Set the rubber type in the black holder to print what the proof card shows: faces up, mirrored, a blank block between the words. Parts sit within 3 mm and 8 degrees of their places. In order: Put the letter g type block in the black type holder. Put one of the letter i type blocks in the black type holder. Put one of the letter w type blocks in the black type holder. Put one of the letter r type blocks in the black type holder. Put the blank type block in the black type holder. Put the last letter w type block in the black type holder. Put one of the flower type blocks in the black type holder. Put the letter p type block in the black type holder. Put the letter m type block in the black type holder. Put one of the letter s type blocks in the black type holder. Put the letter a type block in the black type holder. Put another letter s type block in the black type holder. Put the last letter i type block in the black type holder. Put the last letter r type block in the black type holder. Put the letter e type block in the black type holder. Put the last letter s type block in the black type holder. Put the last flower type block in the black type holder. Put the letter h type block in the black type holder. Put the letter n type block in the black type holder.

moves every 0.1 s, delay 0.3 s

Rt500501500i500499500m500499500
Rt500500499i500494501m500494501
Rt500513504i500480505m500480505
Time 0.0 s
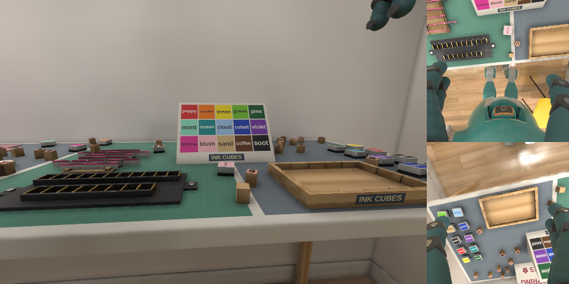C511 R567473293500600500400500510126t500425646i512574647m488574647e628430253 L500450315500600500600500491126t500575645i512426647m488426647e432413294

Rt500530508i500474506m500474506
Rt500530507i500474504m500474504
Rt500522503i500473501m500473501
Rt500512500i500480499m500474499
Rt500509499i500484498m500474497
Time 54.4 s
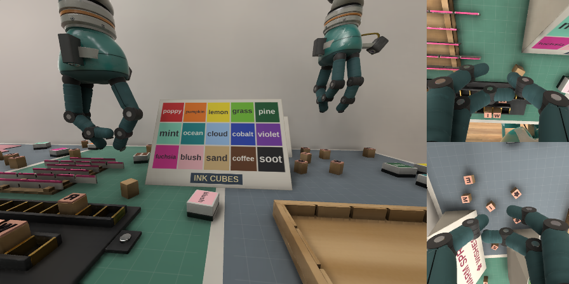C511 R572496339500600500485500401007t500479645i512520647m488487626e615446281 L463510310500600500600500491007t500521646i512480647m488513626e390444289

R554521524500517500500 L512505492
R546522522500514500500 L511506493
R540523520501512499500e493510510 L509506493
R530519515501510499500e493507507 L507505495
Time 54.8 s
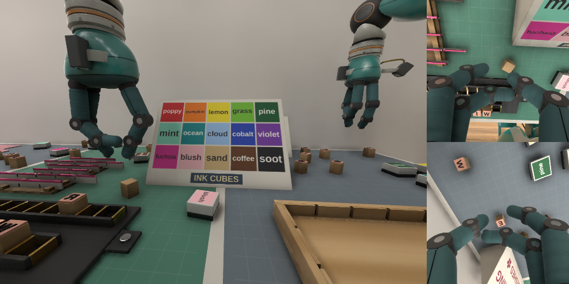C511 R596505350499600500461499408007t500479645i512520647m488487626e618452279 L468512306500600500600500491007t500521646i512480647m488513626e394445292

R521512510500507499500 L504504497
R510506504500503500500 L502503498
R502502501
R500500500 L500500500
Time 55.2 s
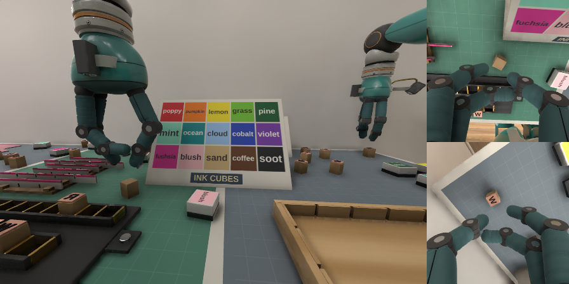C511 R613513357500600500445500416007t500479645i512520647m488487626e615457283 L472514304500600500600500491007t500521646i512480647m488513626e397446295

hold
R500501500 L500501501
R500506499 L500507501
R501512497 L500513502
R501515498500500499500 L500515501
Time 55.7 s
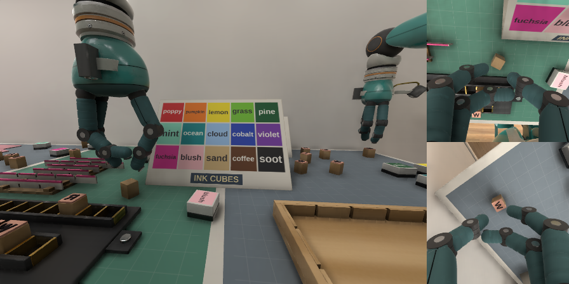C511 R614514358500600500444500417007t500479645i512520647m488487626e614458284 L472515303500600500600500491007t500521646i512480647m488513626e398446296

R501514499 L500514501
R500511500 L500511500
R500507500 L500508500
R500503500
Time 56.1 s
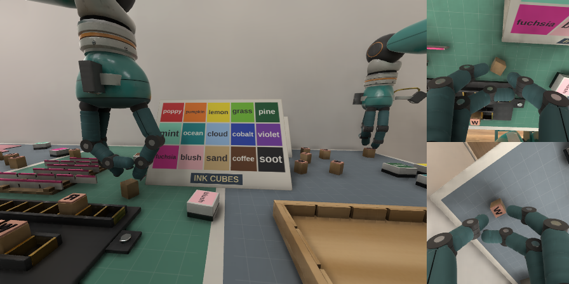C511 R615519357500600500444500417007t500479645i512520647m488487626e616460283 L472519304500600500600500491007t500521646i512480647m488513626e398449297

R500501500
hold
hold
Rt500507500i500493500
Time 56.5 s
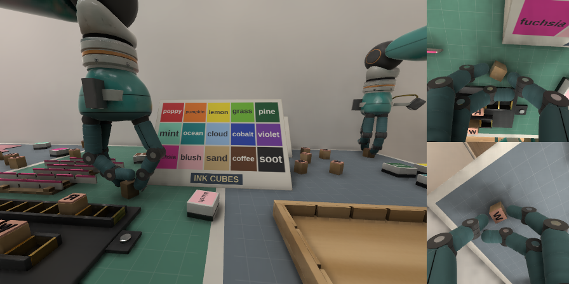C511 R615522357501600500444500417007t500479645i512520647m488487626e616461283 L472523304500600500600500491007t500521646i512480647m488513626e398450297

hold
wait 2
Rt500504500i500496500
Rt500506499i500495499
Rt500508498i500494498
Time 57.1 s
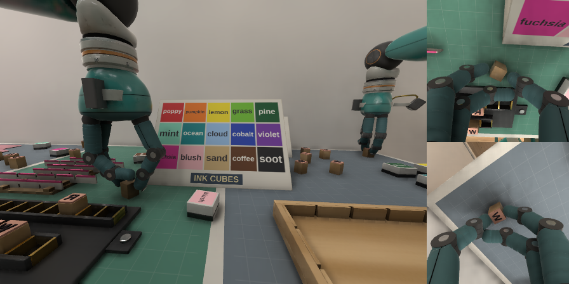C511 R615522357501600500444500417001t500483646i512515647m488488626e616461283 L472523304500600500600500491007t500521646i512480647m488513626e398450297

Rt500510496i500493497
Rt500510495i500492496
Rt500511495i500491496
hold
hold
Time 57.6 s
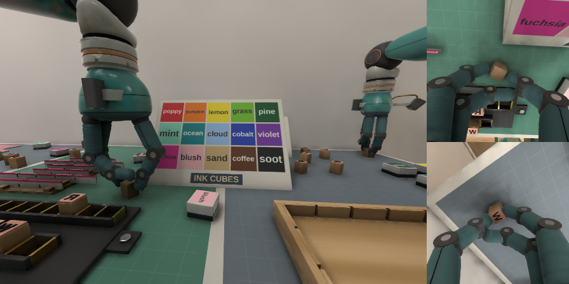C511 R615522357501600500444500417000t500485646i512514647m488488627e616461283 L472523304500600500600500491007t500521646i512480647m488513626e398450297

Lt500493500i500507500
hold
hold
hold
Li500504499
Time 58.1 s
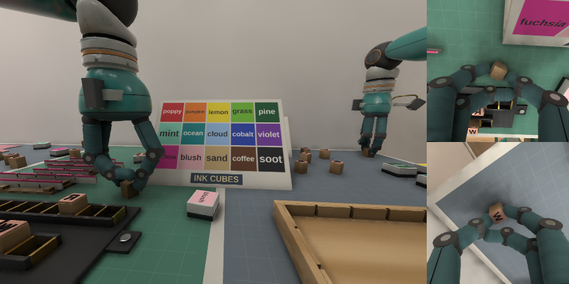C511 R615522357501600500444500417000t500486645i512514647m488489627e616461283 L472523304500600500600500491003t500518646i512483647m488513626e398450297

Lt500495499i500505498
Lt500493498i500506497
Lt500491497i500506497
Lt500490496i500507497
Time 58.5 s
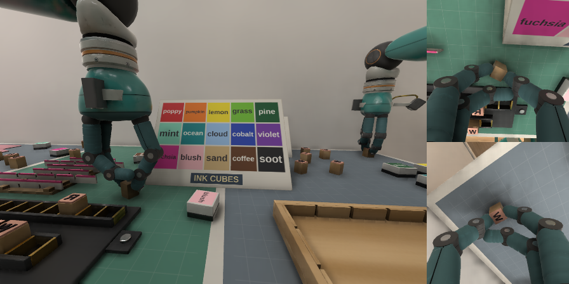C511 R615522357501600500444500417000t500486645i512514647m488489627e616461283 L472523304500600500600500491000t500517646i512486647m488512627e398450297

Lt500488495
Lt500488495i500508497
hold
R500497500 L500498500
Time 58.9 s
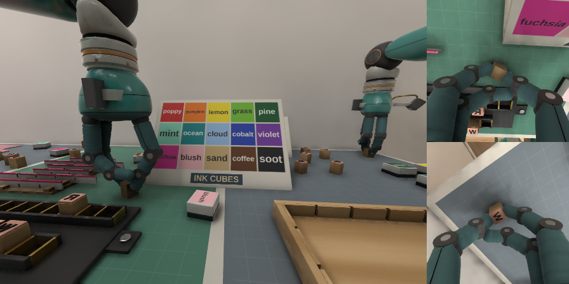C511 R615522357501600500444500417000t500486645i512514647m488489627e616461283 L472523304500600500600500491000t500515646i512486647m488512627e398450297

R500484500 L500485500
R498471499500501500500 L500472500
R488469494500508500500 L499475501
R475473487500516500500 L497486503
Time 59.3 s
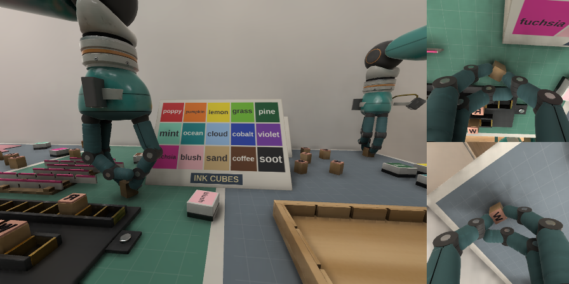C511 R615521357501600500444500417000t500486645i512514647m488489627e616461283 L472522304500600500600500491000t500514645i512485647m488512627e398450297

R462474481500525500500e508482489 L496491506499500500500e499493496
R452473477499531500500e505481490 L496489507
R446477473499535501500e503485493 L495488508
R445482472499537501500e500486496 L494490509
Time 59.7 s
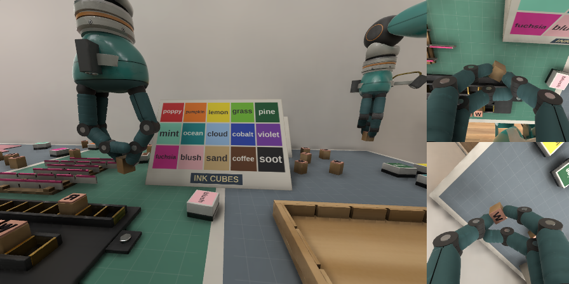C511 R609510354501600500435501424000t500486645i512514647m488489627e617456281 L471513304500600500600500491000t500514645i512485647m488512627e397446295

R445481472499537501500 L494491510
R445479473499536501500 L493492510
R445477473499536501500 L493493510
R446476473499536501500 L493493511
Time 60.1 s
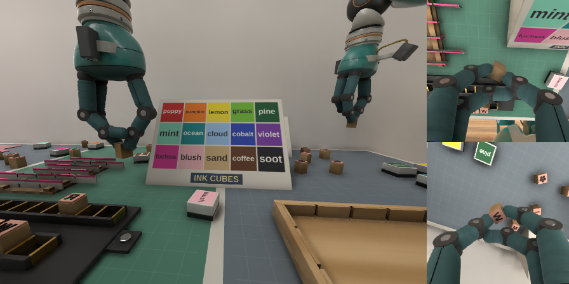C511 R584499342500600500404500471000t500486645i512514647m488489627e619448277 L469508308500600500600500491000t500514645i512485647m488512627e396444293

R446476473500537501500e482480508 L493493511
R446480473500536501500e479480509 L493493511
R444491472499537501500e476483511 L493494511
R444505473499537501500 L492495511
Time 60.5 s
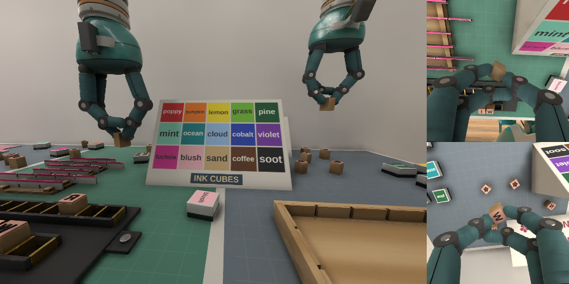C511 R560489331499600500403499523000t500486645i512514647m488489627e614442280 L466505313500600499600500491000t500514645i512485647m488512627e394443292

R445515473500537501500 L492496512
R445521472500537501500 L492498512
R446523473500537501500e463493516 L492499512
R445523473500537501500e457491515 L492498512
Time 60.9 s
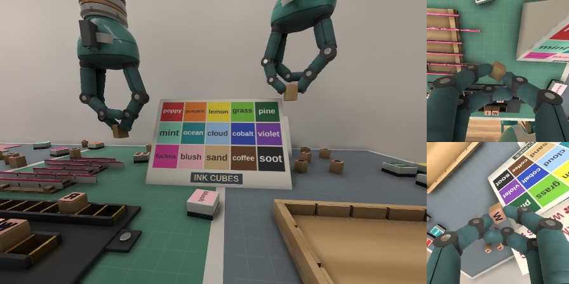C511 R536487319499600501429499570000t500486645i512514647m488489627e604435284 L463502318500600500600500491000t500514645i512485647m488512627e393443291

R445521473500537501500 L492496512
R446521472500536501500 L493494511
R446519472500536501500 L493494511
R446517473500536501500e443492502 L493494511
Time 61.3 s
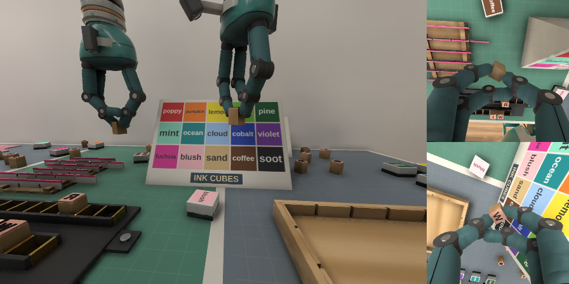C511 R512497307499600502475498597000t500486645i512514647m488489627e587432292 L459501323500600499600500491000t500514645i512485647m488512627e392443290

R450519475500534501500 L493494510
R459520478500528500500 L495495509
R470518484500521500500 L496496507
R479514490500514501500 L497497505
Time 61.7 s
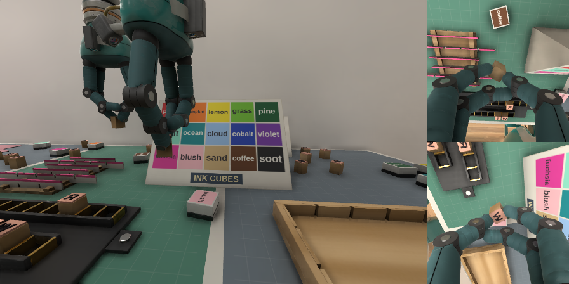C511 R489505296500600502527498596000t500486645i512514647m488489627e563429295 L456499328500600499600500491000t500514645i512485647m488512627e392443290

R489507495500507501500
R497502498
hold
hold
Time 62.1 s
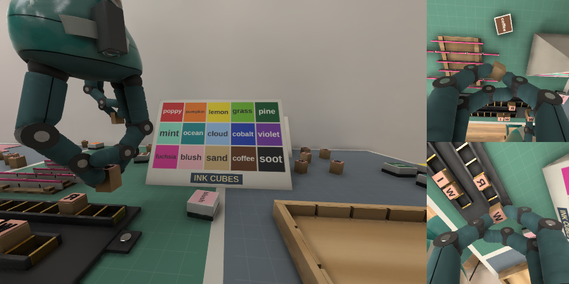C511 R478512290501600502552497586000t500486645i512514647m488489627e547430294 L454497331500600499600500491000t500514645i512485647m488512627e392443290

hold
R501503500501500500500
R502507500
R501511500
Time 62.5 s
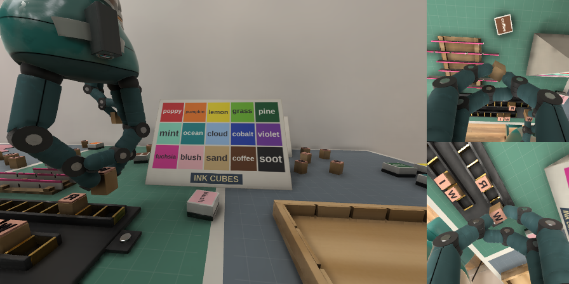C511 R477512290501600502553498585000t500486645i512514647m488489627e546431294 L454497331500600500600500491000t500514645i512485647m488512627e392443290

R500512500
R500511500
R500510499
R500510499
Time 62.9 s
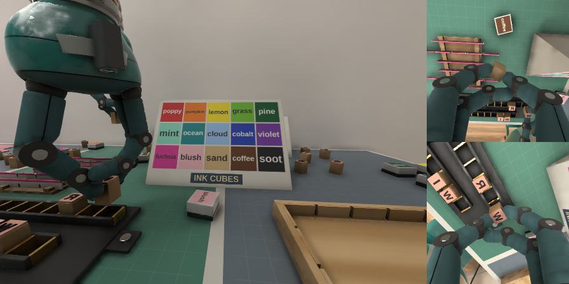C511 R477515290501600503553497585000t500486645i512514647m488489627e546432295 L454497331500600500600500491000t500514645i512485647m488512627e392443290

R500509500
hold
R500502500
hold
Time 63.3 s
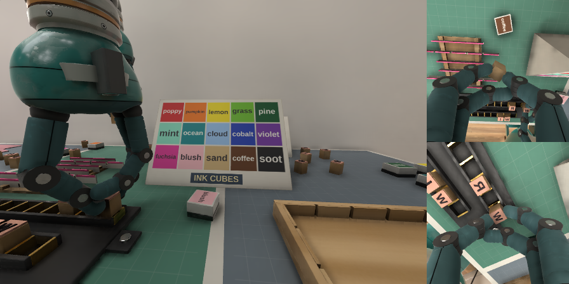C511 R477520290501600503553497585000t500486645i512514647m488489627e545434295 L454497331500600500600500491000t500514645i512485647m488512627e392443290

R500500500
Rt500492500i500506500
Rt500486500i500511500
Rt500482499i500514500
Rt500494500i500506500
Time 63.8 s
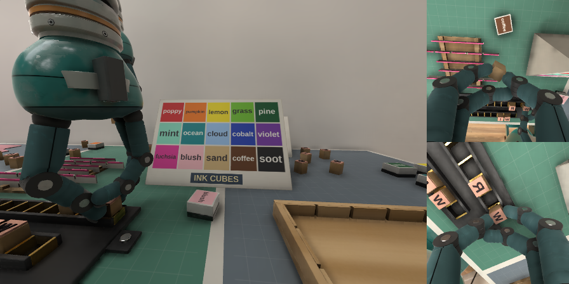C511 R477521290501600503553497585000t500486645i512515647m488489627e545435296 L454497331500600500600500491000t500514645i512485647m488512627e392443290

Rt500503500i500498500
Rt500508500i500494500
Rt500506500
hold
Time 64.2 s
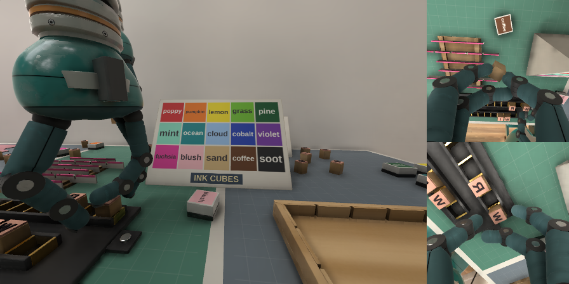C511 R477521290501600503553497585018t500472645i512526647m488487626e545435296 L454497331500600500600500491000t500514645i512485647m488512627e392443290

hold
hold
R500485500 L500498500
R500470500e505482493 L500497500
R500467500 L500495500
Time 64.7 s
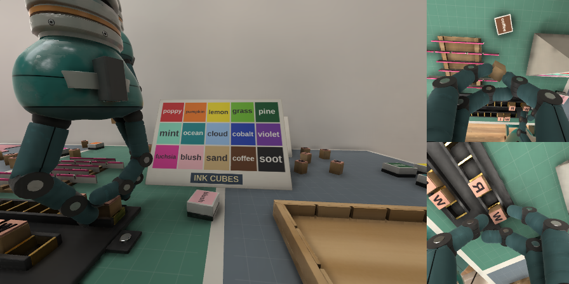C511 R477521290501600503553497585008t500479645i512520647m488487626e545435296 L454497331500600500600500491000t500514645i512485647m488512627e392443290

R500471500 L500494500
R501472501 L500493500
R500470500 L500494500
R500475500 L500495500
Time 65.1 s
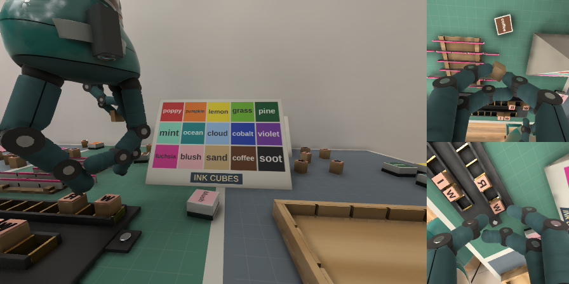C511 R477511290500600503553497584007t500479645i512520647m488487626e546429294 L454496331500600500600500491000t500514645i512485647m488512627e392443290

R500483500 L500496500
R500491500
hold
hold
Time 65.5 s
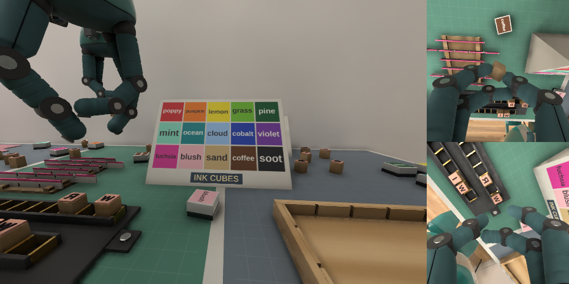C511 R477499290500600503553497585007t500479645i512520647m488487626e549424292 L454493331500600500600500491000t500514645i512485647m488512627e392442289

hold
B500502500
B499508500
B497515500
B496523500
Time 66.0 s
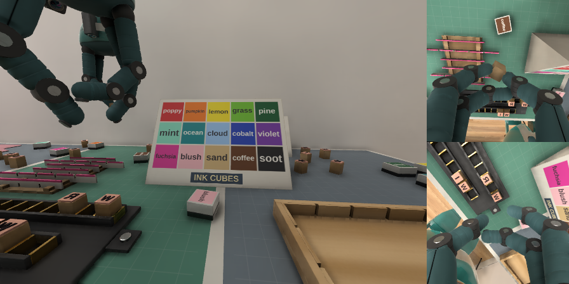C511 R477497290501600503553497585007t500479645i512520647m488487626e549423291 L454493331500600500600500491000t500514645i512485647m488512627e392442289

B495528500
B495531499
B495531499
B496528500
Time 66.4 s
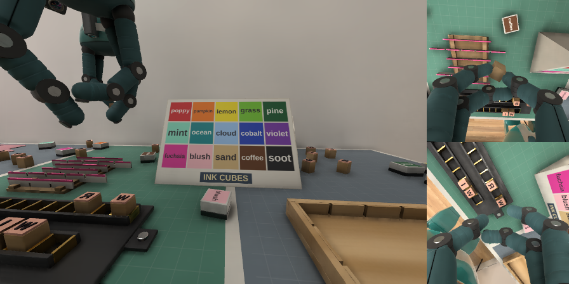C511 R477497290500600503553497585007t500479645i512520647m488487626e549424291 L454493331500600500600500491000t500514645i512485647m488512627e392442290

B496522500
B497515500
B499507500
hold
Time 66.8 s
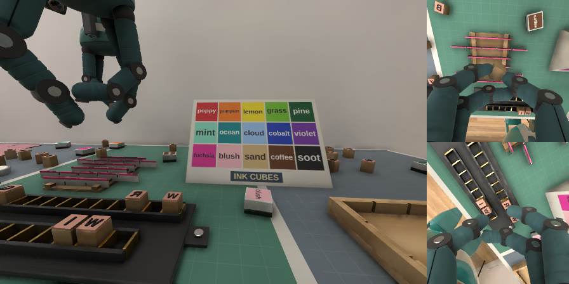C511 R477497290501600503553497585007t500479645i512520647m488487626e549424291 L454493331500600500600500491000t500514645i512485647m488512627e393442290

hold
hold
hold
hold
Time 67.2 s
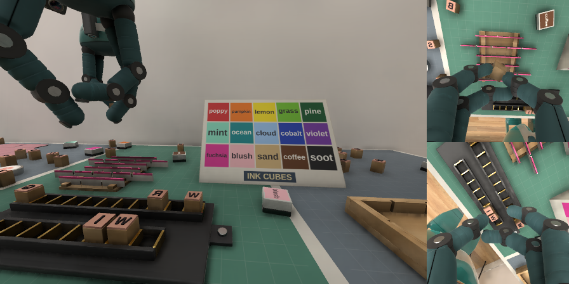C511 R477497290501600503553497584007t500479645i512520647m488487626e549424291 L454493331500600500600500491000t500514645i512485647m488512627e393442289

hold
hold
R510498504500489499500 L502502496500503500500
R521496510500477499500 L504504492500506500500
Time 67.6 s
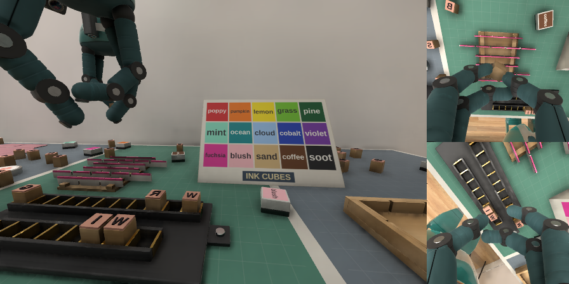C511 R477497290501600503553497585007t500479645i512520647m488487626e549424291 L454493331500600500600500491000t500514645i512485647m488512627e392442289

R533493515500465498500 L506505489500509500500
R541492518500456497500e540508506 L508507486500512500500
R545491520501451497500e545508503 L509508484500513500500
R547490521502449497500e548510501 L509508483500514500500
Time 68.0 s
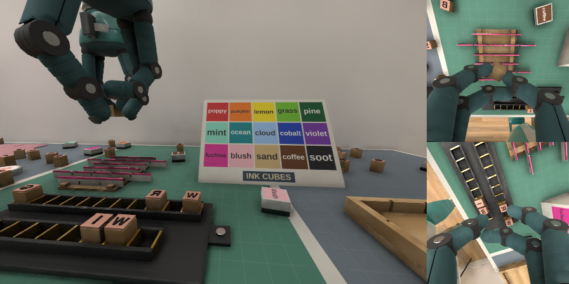C511 R483496292501600503533496594007t500479645i512520647m488487626e554425292 L456494328500600500599500485000t500514645i512485647m488512627e392442289

R549491521503447497500e551511497 L509508483500514500500
R549491521503446497500e550513494 L509508483500514500500
R547491521503448497500e549513490 L509508483500514500500
R547491521504449498500e548513486 L509508483500514499500
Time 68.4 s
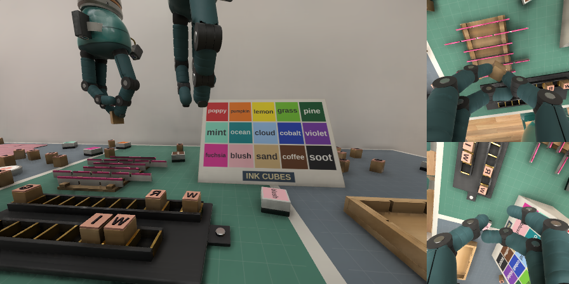C511 R503492301502600507461494592007t500479645i512520647m488487626e573429294 L459497321500600500594500465000t500514645i512485647m488512627e392443289

R546491520504450499500e548520485 L509507483500514499500
R546491519503451500500e545520482 L509505484500513500500
R544492519503452500500 L509504484500513500500
R543492519504453500500 L509502484500513500500
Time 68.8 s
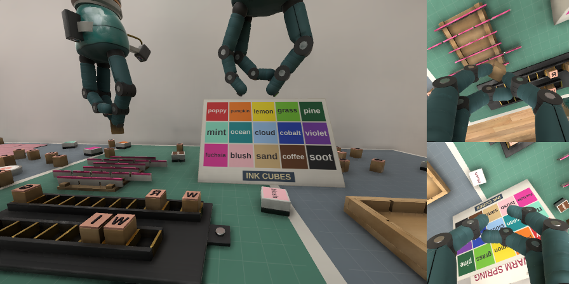C511 R524488310497599512408493539007t500479645i512520647m488487626e595434290 L463501314501600500585500447000t500514645i512485647m488512627e392444290

R543493519503453501500 L508502484500513500500
R542493518502454502500 L508504485500512500500
R541494518502455502500e518510485 L508507486499512500500
R541500519502455502500e513509489 L507509486499512500500
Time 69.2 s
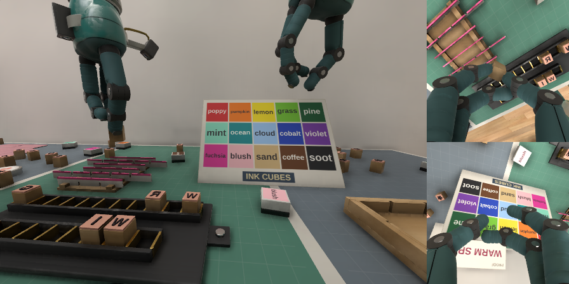C511 R542485317488599511405492470007t500479645i512520647m488487626e613443281 L467502307501600501572500431000t500514645i512485647m488512627e393444291

R540509519502455502500e509512494 L507509486500511500500
R535527516502460502500e508516496 L508509486500512499500
R528547513501469502500 L508511486500513499500
R521555510500476501500 L507511486500511500500
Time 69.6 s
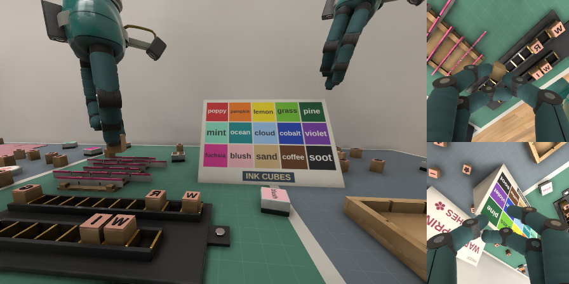C511 R560484325479598502444490418007t500479645i512520647m488487626e622448274 L470505301501600500559500419000t500514645i512485647m488512627e395445293

R516553508500481501500 L507511488500509500500
R512542506501486501500 L505510492500507500500
R508530504501490501500 L503508494500505500500
R505517502501494500500
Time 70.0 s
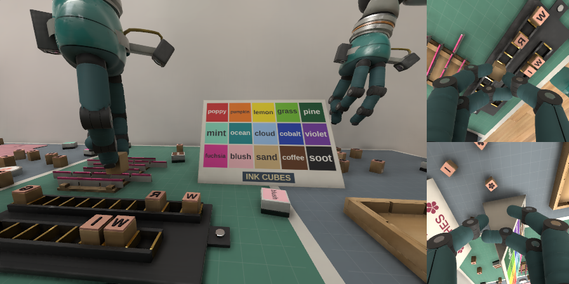C511 R572503330478597492485489402007t500479645i512520647m488487626e625457273 L474510295501600500544500410000t500514645i512485647m488512627e398447296

L500501499500501500500
R500500500
hold
hold
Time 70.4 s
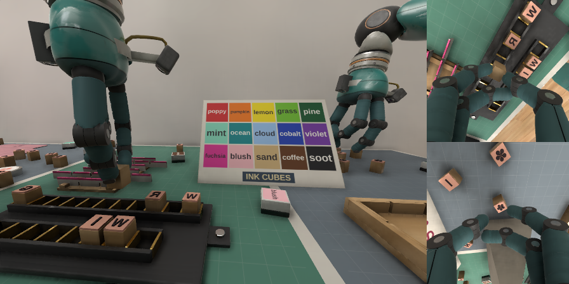C511 R575514331478597490498489401007t500479645i512520647m488487626e625464273 L475513293501600500538500408000t500514645i512485647m488512627e400448298

R499501498 L501503500
R498504496 L502506499501500500500
R498508496499501500500 L501509499
R498511498 L500511500e502502501
R497513499 L500512500
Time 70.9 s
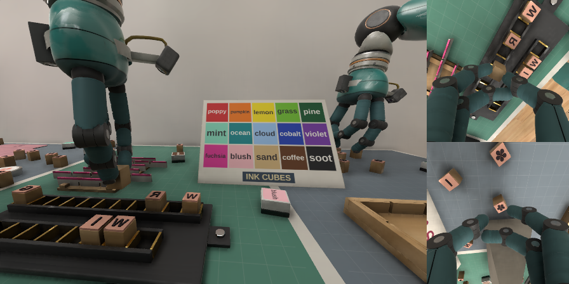C511 R575514331478597490498490401007t500479645i512520647m488487626e625464273 L475513293501600500538500408000t500514645i512485647m488512627e400448298

R496513498 L500510500
R497510499 L500509500
R499508499 L500509500
R500504500 L500507500
